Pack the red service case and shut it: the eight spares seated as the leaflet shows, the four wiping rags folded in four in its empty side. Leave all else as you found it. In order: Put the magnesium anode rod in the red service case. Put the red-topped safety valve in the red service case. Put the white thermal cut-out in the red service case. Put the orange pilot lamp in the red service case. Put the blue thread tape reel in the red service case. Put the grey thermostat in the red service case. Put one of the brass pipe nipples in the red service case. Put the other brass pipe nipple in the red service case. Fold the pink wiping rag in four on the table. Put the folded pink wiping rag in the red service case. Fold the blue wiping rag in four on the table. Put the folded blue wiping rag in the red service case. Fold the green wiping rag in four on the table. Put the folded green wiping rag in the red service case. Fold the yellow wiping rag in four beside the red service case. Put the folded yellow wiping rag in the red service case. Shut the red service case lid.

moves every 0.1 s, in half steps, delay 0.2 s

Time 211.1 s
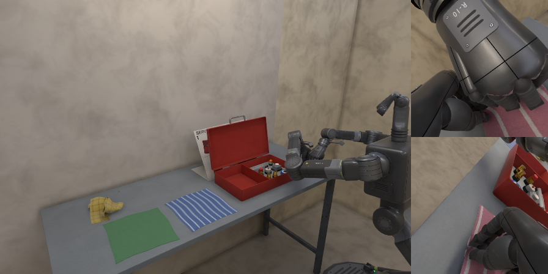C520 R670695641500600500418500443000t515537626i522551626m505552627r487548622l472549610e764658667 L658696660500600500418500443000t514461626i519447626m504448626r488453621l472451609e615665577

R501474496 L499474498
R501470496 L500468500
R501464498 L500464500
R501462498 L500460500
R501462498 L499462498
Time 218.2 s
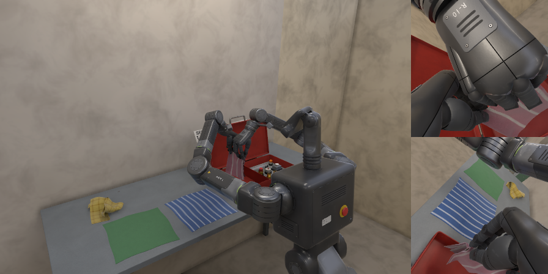C520 R545646574500600501416501446000t514537626i522551626m505552627r487547622l472549610e634632601 L534646593500600500416500445000t514461626i519447626m504448626r488453621l472451609e496637519

hold
hold
hold
hold
hold
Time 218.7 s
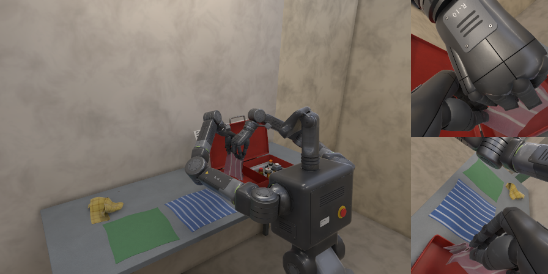C520 R544646573500600500416500446000t514537626i522551626m505552627r487547622l472549610e630632600 L533646592500600500416499446000t514461626i519447626m504448626r488453621l472451609e493637518

hold
hold
hold
R491498492 L491498490
R478500483 L480500483
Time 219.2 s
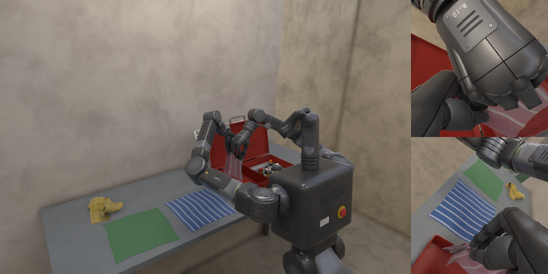C520 R544646573500600501416500446000t514537626i522551626m505552627r487547622l472549610e630632600 L532646592500600500416500445000t514461626i519447626m504448626r488453621l472451609e493637518

R466500475 L466500475
R459502468 L458502471
R455502467 L455502467
R456502469 L457502467
R458502471 L458502469
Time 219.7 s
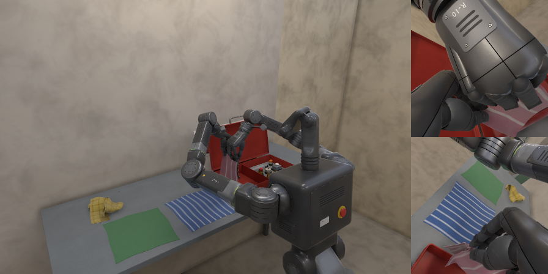C520 R537647569500600501416500446000t514537626i522551626m505552627r487547622l472549610e625631598 L525647587500600500416500446000t514461626i519447626m504448626r488453621l472451609e489638514

R462506471 L461506472
R470518477 L470516477
R480528483 L481526485
R491540492e501518502 L491540492
R499546496 L497548497
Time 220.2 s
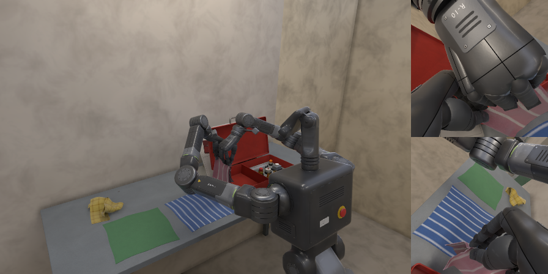C520 R528649563500600501416501446000t515538626i522551626m505552627r487547622l472549610e615631596 L516649581500600500416500445000t514461626i519447626m504448626r488453621l472451609e483642507

R504550499 L501552498500500500500
R504550499 L504548499e494526487
R509544504 L509544504
R519538509 L517538510
R530532518 L530532516
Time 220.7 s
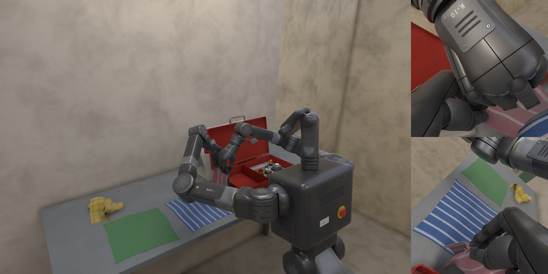C520 R527661562500600500416500446000t515538626i522551626m505552627r487547622l472549610e616637596 L515662580500600500416500445000t514461626i519447626m504448626r488453621l472451609e481649503

R540528522 L538526522
R542522523 L543522525
R542520523 L541522526
R540522524 L543520525
R541524526 L541522526
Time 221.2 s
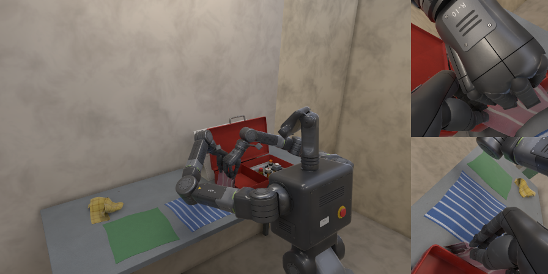C520 R534669567500600501416500446000t515538626i522551626m505552627r487547622l472549610e624643599 L523670585500600500416500445000t514461626i519447626m504448626r488453621l472451609e484653506

R541524526499498498500e545514506 L541524526
R543522525e545512504 L540524524
R540524524e542514502 L540524524
R540524522e544516502 L540524524
R538528522 L538528522
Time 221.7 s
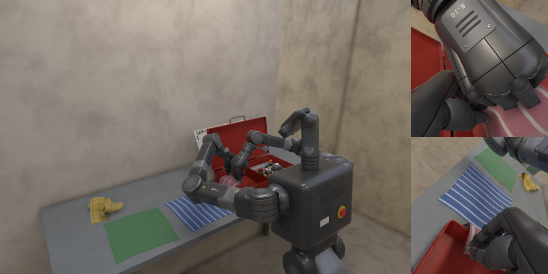C520 R544675573500600500417501445000t515538626i522551626m505552627r487547622l472549610e635647600 L532676592500600500416500445000t514461626i519447626m504448626r488453621l472451609e489656512

R538528522 L536526523
R537530520 L535528521
R537530520 L535530521
R535530519 L535532519
R533532520 L533530522
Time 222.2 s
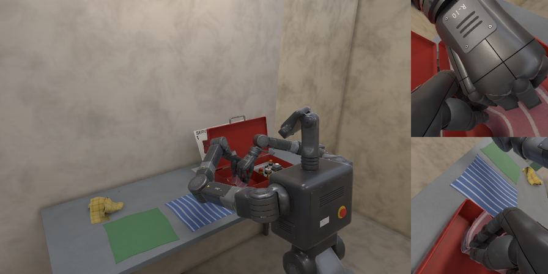C520 R554683579500600500417501445000t515538626i522551626m505552627r487547622l472549610e646651600 L542683598500600500416500445000t514461626i519447626m504448626r488453621l472451609e495658518

R533534520 L533532520
R532532518 L530532518e523508514
R525528514 L525528514e518506511
R517520508 L515518508e512504507
R509510502 L507510502
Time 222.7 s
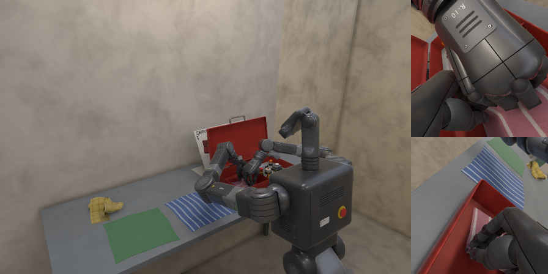C520 R561691584500600500417501445000t515538626i522551626m505552627r487547622l472549610e655655599 L549691603500600500416500446000t514461626i519447626m504448626r488453621l472451609e502661522

L502504499
hold
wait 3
R501500498500500500500t502524490i498490495m500493496r500502500l500502500 L499494498t503476490i501513495m500507496r500498501l500499500
R501496498t501510495i498500498m499502498r500508500l498508500 L499490498t502490495i502500499m500498498r499491501l499495500
R499494498t500494499i499512501m500510499r500517500l499517500 L499490498t501507499i501490500m500490499r500484501l499485500
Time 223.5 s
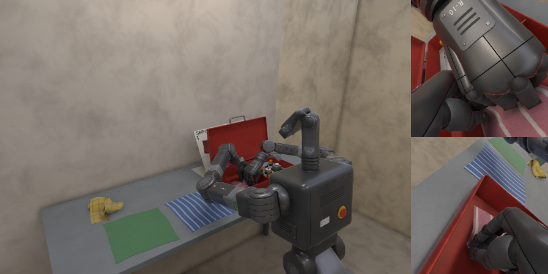C520 R563693586500600500417500445000t515538626i522551626m505552627r487547622l472549610e657656598 L552694604500600500416500445000t514461626i519447626m504448626r488453621l472451609e504662523

R499492498t500487499i499515500m500512499r500517500l500518500 L501492498t500512499i500485500m500485500r500483500l500483500
R499492498t501485500i500514499m500514500r501511500l501511500 L501492498t500515499i500485498m500486500
R501492498t500491500i500507499m500507500r501506500l501506499 Lt500509500i500491499m500493500r500494499l501492500
R502492499t500497500i500502500r500503500 L502492499t500503500i500497500
R504490501 L504492501i500501500
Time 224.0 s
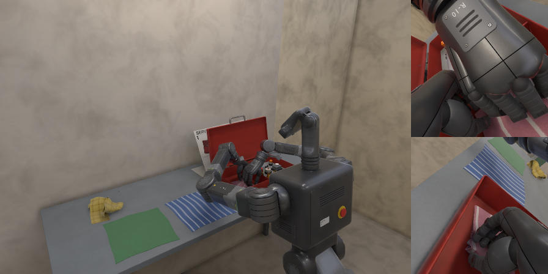C520 R563692586500600500417500445022t515529624i521566625m504565625r487565622l472568610e658656598 L552692604500600500416500445021t515471624i521435626m504434625r487435622l472434609e504661523

R505488503t500501500 L506488500t500499500
R504484501 L504484499
R499476498 L501474498
R496466495 L497464497
R491450492e487474506 L494448493
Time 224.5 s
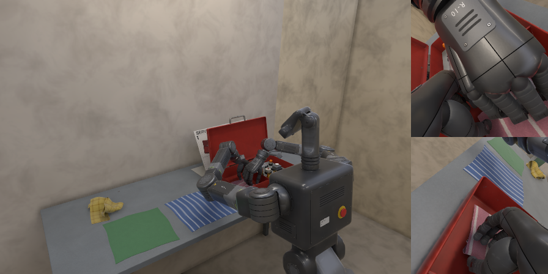C520 R565690587500600500417500445027t515526624i521568625m504568625r487568622l472570609e658655598 L553690605500600500416500445026t515474624i521433625m504432625r487433621l472430610e504660524

R489434491 L489434491
R484422488 L483422486
R481416485 L480418483
R477420484 L477420484
R479434485 L479432485
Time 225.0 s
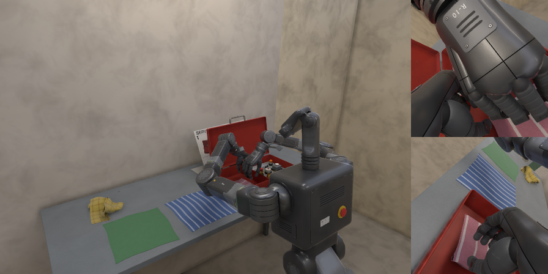C520 R563679586500600500417500445027t515526624i521568625m504568625r487568622l472570609e655649599 L551679604500600500416500445026t515474624i521433625m504432625r487433621l472430610e503653525

R486458489 L486458489
hold
hold
hold
hold
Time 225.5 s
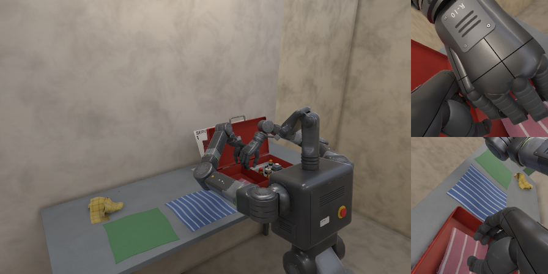C520 R559664583500600500417500445027t515526624i521568625m504568625r487568622l472570609e649643600 L547664601500600500416500445026t515474624i521433625m504432625r487433621l472430610e501647524

R499498496
B496505500
B490515500
B483526500
B477536500
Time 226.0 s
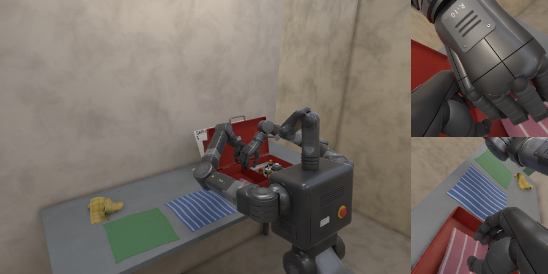C520 R559664583500600500417500445027t515526624i521568625m504568625r487568622l472570609e648643600 L547665601500600500416500445026t515474624i521433625m504432625r487433621l472430610e501647524

B471545500
B467552500
B465555500
B464556499
B464555499
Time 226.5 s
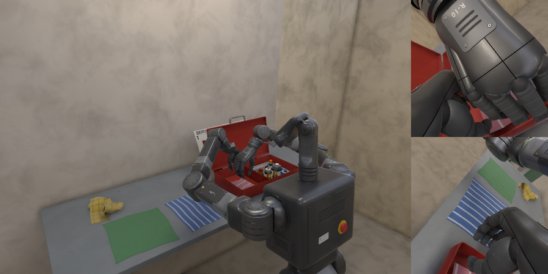C520 R547664558500600500417500445027t515526624i521568625m504568625r487568622l472570609e639643579 L536664576500600500416500445026t515474624i521433625m504432625r487433621l472430610e491647502

B467552500
B469548500
B474541500
L500498500 B479532500
B486522500
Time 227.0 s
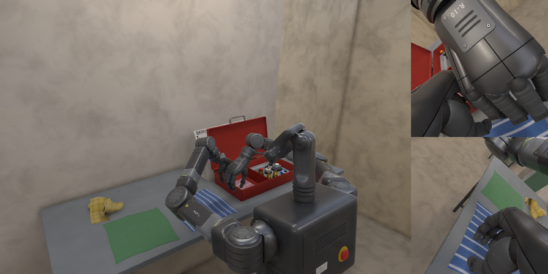C520 R536664531500600500416500445027t515526624i521568625m504568625r487568622l472570609e626643549 L524664549500600500416500446026t515474624i521433625m504432625r487433621l472430610e478647473

B493511500
hold
hold
hold
hold
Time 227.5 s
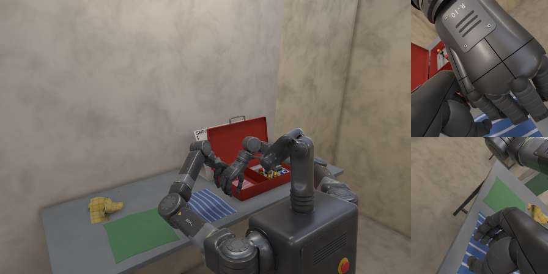C520 R530664520500600500416500445027t515526624i521568625m504568625r487568622l472570609e621643538 L519664538500600500416500446026t515474624i521433625m504432625r487433621l472430610e473647462

hold
hold
hold
hold
hold
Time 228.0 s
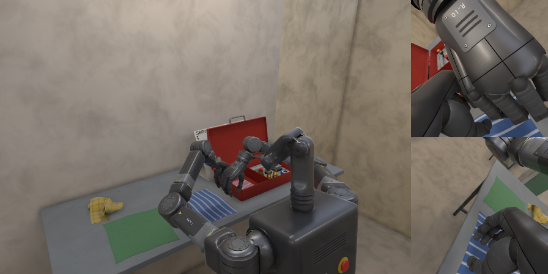C520 R531664520500600500416500445027t515526624i521568625m504568625r487568622l472570609e621643538 L519664539500600500416500446026t515474624i521433625m504432625r487433621l472430610e473647462

hold
R498500507500508500500t500498500i500501500m500501500r500502500l500502500 L483500492500492500500t500501500i500498500m500499500r500498500l500499500
R497502520500518500500t500496500i500504500m500504500r500504500l500504500 L464502485500482500500t500504500i500496500m500496500r500496500l500496500
R495504533500530500500 L442506481500470500500
R495504539500536500500 L433506478500464500500
R494506543500538500500 L427508478500462500500
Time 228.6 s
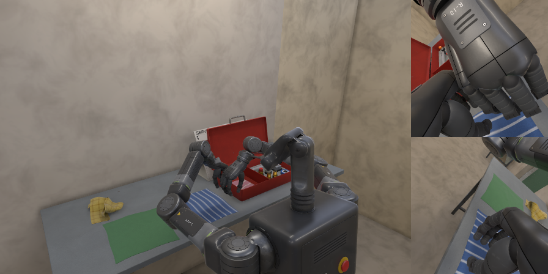C520 R531664522500600500414500450030t515525624i521569625m504569625r487570622l472572609e622643538 L516665538500600500419500441029t515475624i521431625m504431625r487431621l472429610e471648460

R494506545502538499500 L427506478502462499500
R494506543502538499500 L426508476500462500500
R494506543502538499500 L428508475500460500500
R494506543500540500500 L429508477500460500500
R496506543501540502500 L431508478500462500500
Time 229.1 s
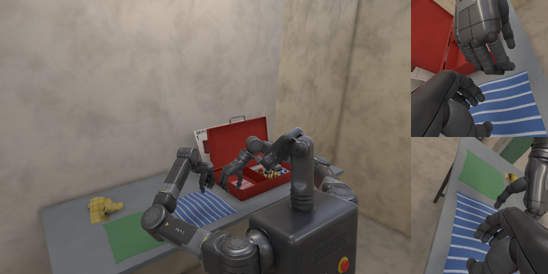C520 R529666533500600500402500479034t515523624i521572625m504572625r487572622l472574609e625643537 L499667533500600500442500419034t515478624i521429625m504428625r487429621l472426610e459651449

R493510540501538502500e504494499 L439510482500462500500e472502460
R490516536502538499500 L450516485501462502500
R486522531502538499500 L464520490501462502500
R483526528502538499500 L475526493500462500500
R484528525500538500500 L480526495500462500500
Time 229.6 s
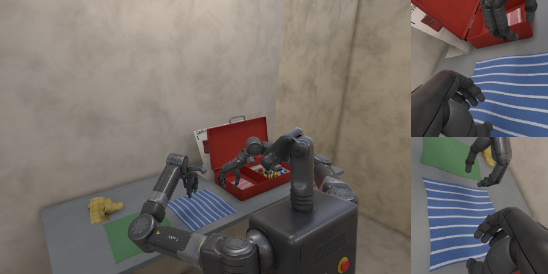C520 R527669544500600500401500512034t515523624i521572625m504572625r487572622l472574609e626642537 L483670529500600500472500404034t515478624i521429625m504428625r487429621l472426610e452653438

R483528526500538500500 L480528497500462500500
R483528526500538500500 L480528497500462500500
R482528524502538499500 L480528495500462500500
R484528525502538501500 L480528495500460500500
R483528526502538501500 L480526497501462502500
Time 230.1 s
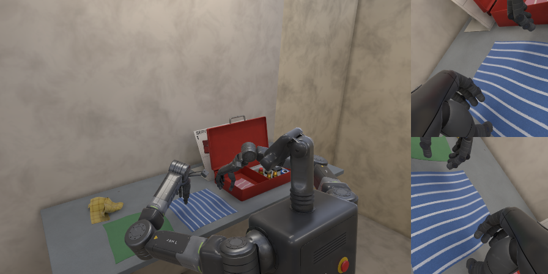C520 R523676551500600499409501541034t515523624i521572625m504572625r487572622l472574609e622644538 L477677528500600500501500400034t515478624i521429625m504428625r487429621l472426610e450656435

R483528528500538500500e469504501 L480526497501462502500
R484526523500538500500 L482526497500464500500
R487520520502530499500 L484522496500470500500
R491516513502522499500 L489516497500478500500
R495508506 L495506497500488500500
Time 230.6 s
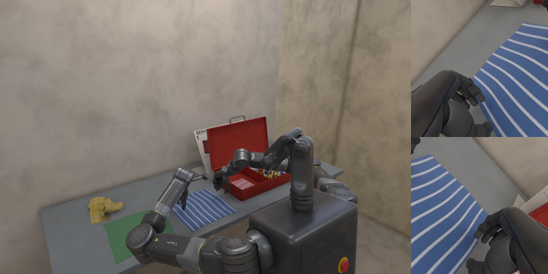C520 R519683558500600499427501568034t515523624i521572625m504572625r487572622l472574609e615645538 L472684528500600500534501406034t515478624i521429625m504428625r487429621l472426610e451659434

R500502500500504500500 L499500498
hold
hold
hold
R499514498 L502516499
R500532500 L504534501498500501500e502510499
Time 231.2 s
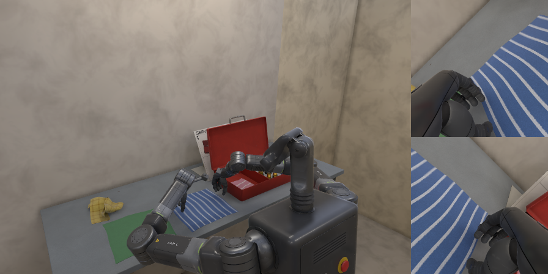C520 R517686560500600500437500578034t515523624i521572625m504572625r487572622l472574609e612646538 L470687527500600500547500411034t515478624i521429625m504428625r487429621l472426610e452660435

R498546501501500502500 L506548500
R498542501 L504540501
R499526498 L504526501
R501508498 L502508499
hold
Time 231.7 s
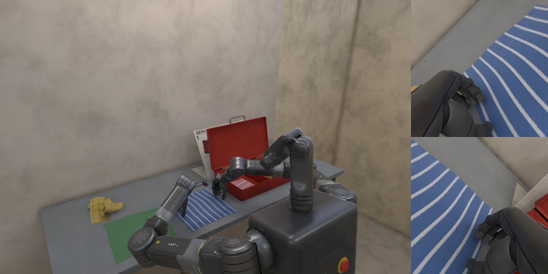C520 R517694561500600500437500578034t515523624i521572625m504572625r487572622l472574609e612651538 L471695528500600499546499411034t515478624i521429625m504428625r487429621l472426610e452663434

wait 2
L501500498
R501500498 L501502498
R501504498
R499506498
R500506500 L501504498m500501500
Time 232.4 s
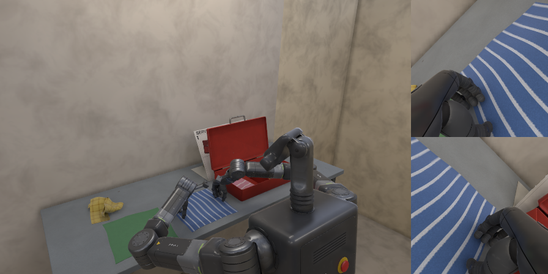C520 R517696561500600500437500578034t515523624i521572625m504572625r487572622l472574609e612651537 L471696528500600499546500411034t515478624i521429625m504428625r487429621l472426610e452664434

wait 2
R501506498
Rt500500501m500500501 Lt501501500i501500500
hold
Lm500500501
Rt501503500i500497500m500497500r500497500l500496500 Lt500498500i500502500m500502500r500502500l500502500
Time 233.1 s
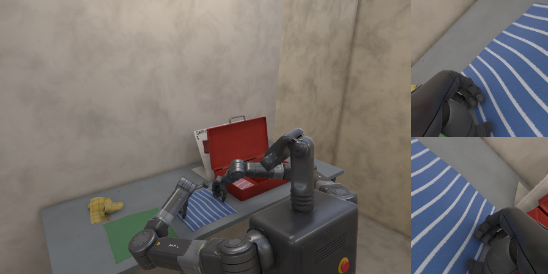C520 R517696561499600500437499578034t515522625i521571625m504571625r487572622l472574609e612652537 L471696528500600500546500411034t515478624i521429625m504429625r487429621l472426610e453664434

Rt500506500i500495500m500494500r500494500l500494500 Lt500496500i500504500m500505500r500504500l500505500
R501506498i500495500 Lr500504500
R502504499t500506500i500495500m500495500r500494500l501495500 Lt500496500i500504500m500504500r500504500l500505500
Rt501506500i500495500m500495500r500494500l501495500 Lt500496500i500504500m500504500r500504500l501506500
Rt501506500i500495500m500495500r500494500l500495500 Lm500504500r500504500l501506500
Rt500505500i500495500m500495500r500494500l500496500 Lt500496500i500504500m500504500r500504500l500506500
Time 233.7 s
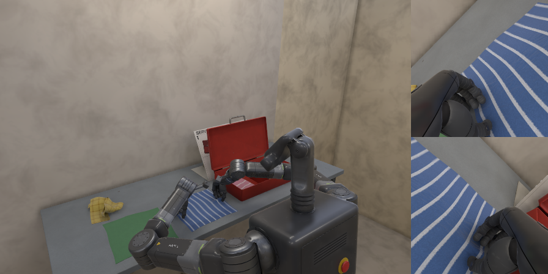C520 R517696560500600500437500578024t514527625i521566625m504565625r487566622l472568609e612652537 L471696528500600500546500411026t515474624i521433625m504434625r487433621l472431610e453664434

R501504498t500506500i500494500m500495500r500494500l500496500 L499504498t500496500i500504500m500504500r500504500l500506500
Rt500506500i500494500m500495500r500494500l500496500 Lt500496500m500504500r500504500l500506500
Rt500506500i500494500m500494500r500494500l500496500 Lt500496500i500504500m500504500r500504500l500506500
Rt500506500i500494500m500494500r500494500l500496500 Lt500496500m500504500r500504500l500506500
Rt500506500i500494500m500494500r500494500l500496500 Lt500496500i500503500m500504500r500504500l500506500
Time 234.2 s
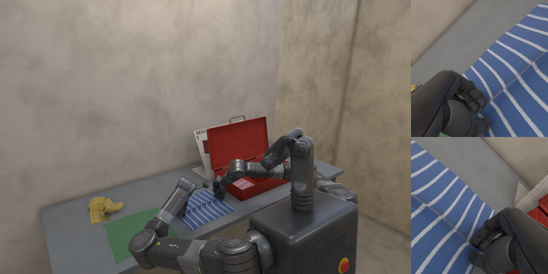C520 R517696560499600500437500577009t515534625i521558626m504558626r487557622l472561609e612652537 L471696528500600500546500411016t515470624i521439625m504439625r487439621l472440610e453664434

Rt500507500i500493499m500494500r500495499l500496500 Lt500496500i500503500m500504500r500504500l500506499
Rt501505499m500496499l500495500 Lt500496500i500503500m500504500r500505500
Rt501513495i499492497m500496497l500494500 Lt500495500i500503500m500504500r500505500
R502506499t502522491i499488495m500493496 Lt500495500i500504500m500504500r500505500
Rt503528489i498486494m501492496 Lt501495500m500504500r500505500
